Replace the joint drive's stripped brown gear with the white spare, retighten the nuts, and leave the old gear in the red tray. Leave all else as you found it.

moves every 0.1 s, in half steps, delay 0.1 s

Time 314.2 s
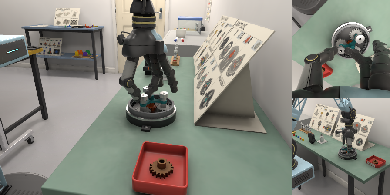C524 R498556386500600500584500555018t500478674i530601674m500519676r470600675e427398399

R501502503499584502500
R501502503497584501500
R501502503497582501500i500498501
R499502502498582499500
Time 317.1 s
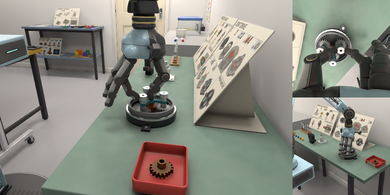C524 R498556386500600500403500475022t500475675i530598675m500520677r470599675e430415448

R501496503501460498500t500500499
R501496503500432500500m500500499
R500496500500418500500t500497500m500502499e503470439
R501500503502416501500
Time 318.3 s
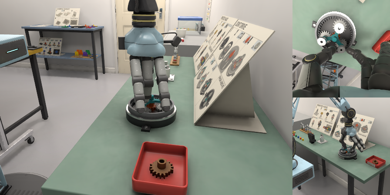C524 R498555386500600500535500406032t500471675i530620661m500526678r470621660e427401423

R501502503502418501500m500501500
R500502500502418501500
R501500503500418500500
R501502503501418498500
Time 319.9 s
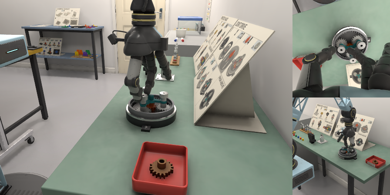C524 R498555385499600500530500595033t500471675i530624657m500527678r470624657e426397391

R501500503501418498500
R501502503500418500500
R500502500500418500500
R499502502500418500500
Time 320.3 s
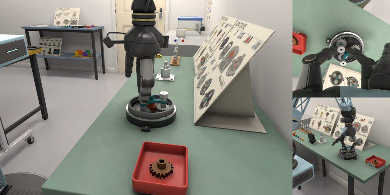C524 R498555385500600500469500595033t500471675i530624657m500527678r470624657e425397384

R499502502500418500500
R501504503500418500500e494504448
R501508503502418501500
R500512504502422501500
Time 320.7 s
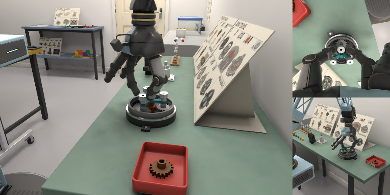C524 R497555386500600500420500560033t500471675i530624657m500527678r470624657e425398377

R501510503501452498500
R501506503501482498500
R500502504500498500500
hold
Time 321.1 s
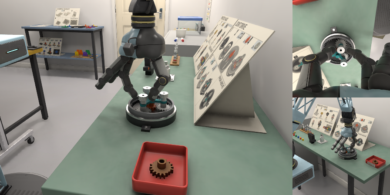C524 R497556386500600500408500540033t500471675i530624657m500527678r470624657e426399373

Rm500499500
R499502502500502500500t500503500m500496500
R499502502500504500500
R499504502500506500500t500504500m500496500
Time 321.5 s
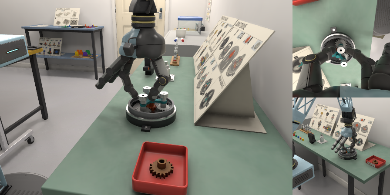C524 R497556385500600500409500541028t500473675i530624657m500525678r470624657e426399374

R501504503500512500500t500503500m500496500
R501502503500538500500t500499500m500500501
R501502503500566500500t500508497i500497502m500486495r500497502
R501502503499580502500t500522491i500493506m500466483r500493506e498494524
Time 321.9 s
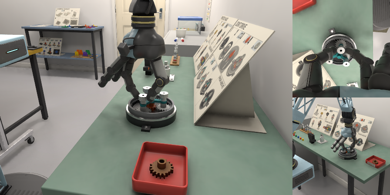C524 R497556386500600500424500564023t500474675i530624658m500521678r470623658e426398377

R502504501499584502500t500537482i500493506m500449467r500492506
R502502501497584501500t500538480i500492506m500448464r500492506
R500500500498584499500i500492506m500448464r500492506
R501502503500582500500t500535481i500492506m500448465r500492505
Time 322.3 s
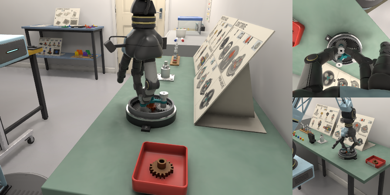C524 R497556385500600500476500597017t500478674i530614665m500519676r470614665e426398386

R501502503499582502500t500534482i500492505m500449467r500492505
R501502503499582502500i500492505m500450467r500492505
R501502503497584501500t500533483i500492505m500450468r500492505
R501502503497584501500i500492505r500492505
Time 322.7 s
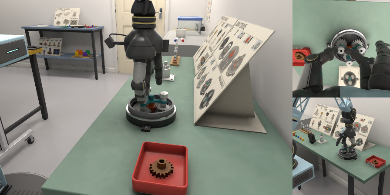C524 R498556386500600501536500593017t500478674i530605671m500519676r470605671e427397392

R501502503497582501500i500492504r500491504
R501502503498582499500
R502502501500584500500m500451469r500495502
R502502501500584500500i500497501
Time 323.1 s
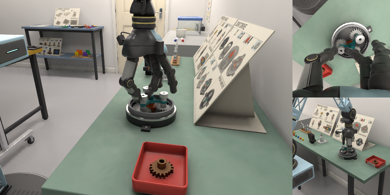C524 R498556386500600501584499554017t500478674i530597675m500519676r470596675e427398400

R501502503497582501500e502502524
R501502503497582501500
R501502503499584502500
R499502502499584502500
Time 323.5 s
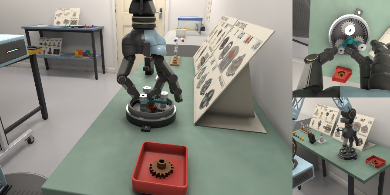C524 R498556386500600501600500496017t500478674i530595676m500519676r470595676e427399408

R499502502499582502500
R499502502497582501500
R499502502498584499500
R498502503500584500500e505510524
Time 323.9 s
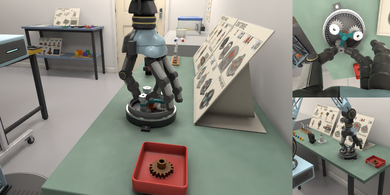C524 R498556386500600500583500445017t500478674i530595676m500519676r470595676e428400414

R499502502499582502500
R500504504499582502500
R498504503499584502500
R498502503500584500500
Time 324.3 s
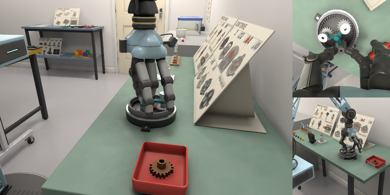C524 R498556386500600500528500404017t500478674i530595676m500519676r470595676e428403425

R498504503498582499500
R498504503497582501500
R498502503499584502500
R498504503500584500500
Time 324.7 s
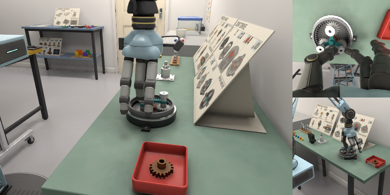C524 R498556386500600500467500406017t500478674i530595676m500519676r470595676e429407434

R498504503500582500500
R498504503500582500500e513524529
R498504503499584502500
R498504503499584502500
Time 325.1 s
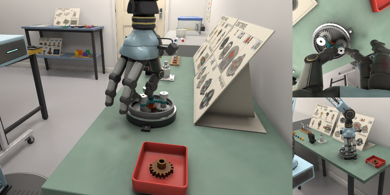C524 R498556386500600500418500442017t500478674i530595676m500519676r470595676e430412444

R498504503500578500500
R498504503498548499500
hold
hold
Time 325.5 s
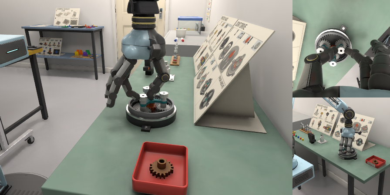C524 R498556386500600500403500476017t500478674i530595676m500519676r470595676e430416449

hold
R498502503t500517493m500473488
Rt500500501m500499500
R498500503502494501500t500499500m500500501
R498498503502486501500m500501500
R501496503500460500500t500500499
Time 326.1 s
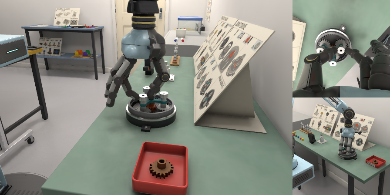C524 R498556386500600500403500474022t500475675i530595676m500521678r470595676e430415449

R501494503500432500500t500500499m500500499
R501496503500418500500t500498499m500502499
R500500500500416500500
R501502503502416501500t500499500
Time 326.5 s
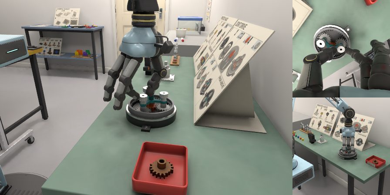C524 R498555386500600500427500431024t500475674i530595676m500522677r470595676e428409440

R501500503502416501500i500507497m500502500r500507497e504474438
R502500501500416500500t500498501i500518490m500503501r500516492
R501502503500418500500i500519489m500503501r500517491
R499502502502418501500t500497501i500516489m500503501r500516490
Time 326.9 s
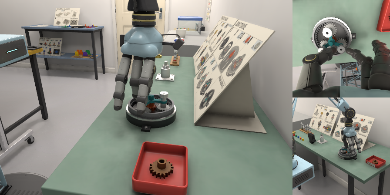C524 R498555386500600500474500403027t500474674i530602673m500524677r470601673e428406434

R501502503502418501500t500498501i500513490r500514490
R501500503503416499500t500498501i500510492r500512491
R501502503501416498500r500508493
R500500500500418500500i500504497e498486443
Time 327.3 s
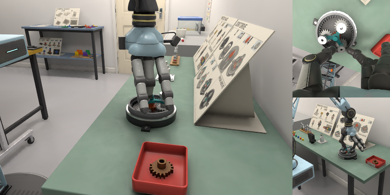C524 R498555386500600500542500409032t500471676i530622659m500527678r470622659e427401421

R499502502500418500500r500503497
R501502503502418501500r500503497
R500500500502418501500
R501500503500418500500
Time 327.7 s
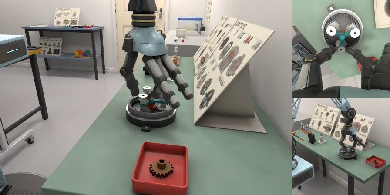C524 R498555386500600500587500450033t500470676i530625657m500527678r470621661e427399413

R500502504500416500500
R501502503500416500500r500503497
R502502501502418501500e498494448
R501502503502418501500
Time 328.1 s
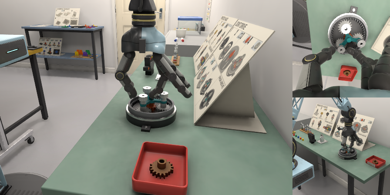C524 R498555386500600500599500511033t500470676i530625657m500527678r470620661e426398406

R501502503500418500500r500503497
R500502500500418500500
R499502502500418500500r500503497
R499502502502418501500r500507494
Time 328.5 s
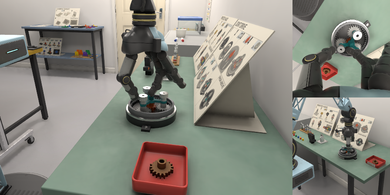C524 R498555386500600500575500566033t500470676i530625657m500527678r470618663e426397398

R499502502502416501500
R500502500500416500500
R499502502501418498500
R501500503500418500500e494498450
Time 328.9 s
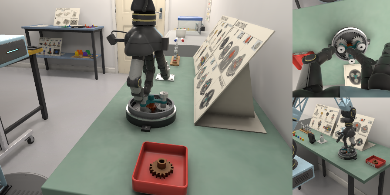C524 R498555385500600500522500597033t500470676i530625657m500527678r470624658e425397390

R501500503500418500500
R500502504500418500500
R499504502502418501500
R500502500502418501500
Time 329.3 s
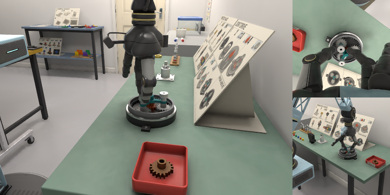C524 R497554386500600500462500592033t500470676i530625657m500527678r470625657e425397383

R501504503501416498500
R500510504501416498500e496506451
R501514503500424500500
R501510503500452500500
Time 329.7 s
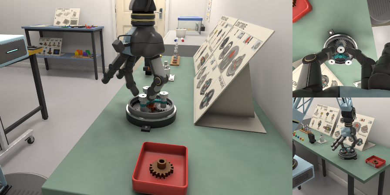C524 R497555386500600500415500553033t500470676i530625657m500527678r470625657e426398376

R501504503
hold
hold
Rt500502500m500499500
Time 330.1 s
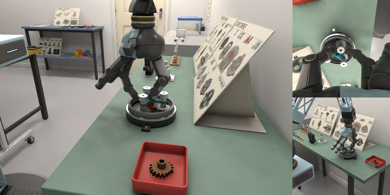C524 R497556386500600500409500540033t500470676i530625657m500527678r470625657e426399375

R499502502500502500500t500505500m500496500
R499504502500504500500
R499504502500512500500t500505500m500496500
R501502503500538500500t500501500m500496500
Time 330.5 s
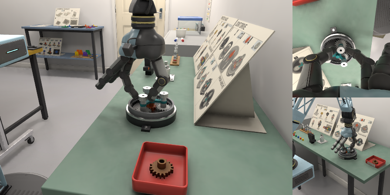C524 R497556385500600500410500543026t500474676i530625657m500524678r470625657e426399376

R501502503499566502500t500499500m500496501
R501502503499578502500t500504499m500496499
R502504501499580502500t500520493i500496504m500474489r500497503
R500504500498582499500t500533484i500493506m500456473r500493506
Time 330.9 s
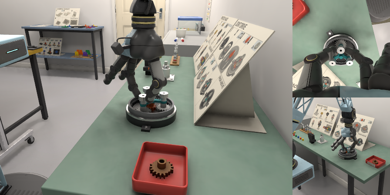C524 R497556386500600500439500579022t500475676i530625657m500521678r470625657e426398382

R499502502498582499500t500536481i500493506m500450467r500491508
R501502503499580502500t500532483i500492506m500453470r500492507
R501502503499580502500t500532484i500492506m500453471r500492506
R501500503500580500500t500531485i500492506m500454473r500492506
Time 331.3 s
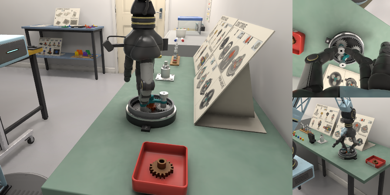C524 R498556385500600500495500600018t500479675i530616664m500520677r470616665e427398389

R501500503498580499500i500492505m500454472r500494504
R501502503497580501500i500492505r500495504
R501502503499580502500i500493504r500497502e500500523
R501502503500580500500i500492504m500454473r500497502
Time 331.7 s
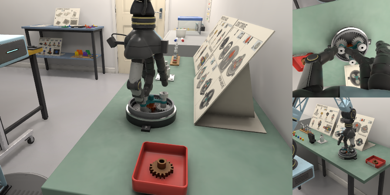C524 R498556386500600500552500585018t500478675i530606671m500520677r470608670e427398397

R501502503497580501500
R501502503497580501500i500494503m500455473
R501502503499580502500t500530485i500494503
R501502503500582500500
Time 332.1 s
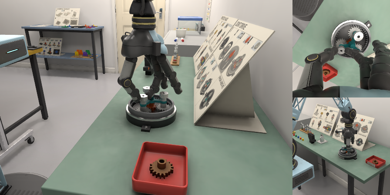C524 R498556386500600500591500541018t500478675i530599674m500520677r470606672e427398404

R501502503497582501500
R501502503497580501500
R501502503499580502500
R501502503500580500500
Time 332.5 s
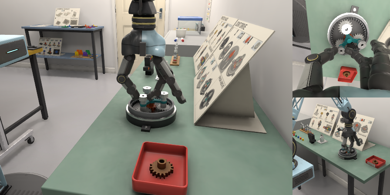C524 R498556386500600500599500489018t500478675i530595676m500520677r470606672e427399410

R501502503500580500500
R499502502499580502500
R499502502499580502500e507510527
R499502502497580501500
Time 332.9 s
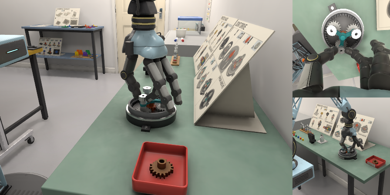C524 R498556386500600501571500429018t500478675i530595676m500520677r470606672e428401420

R499502502497580501500
R499502502500582500500
R499502502500582500500
R499502502499580502500
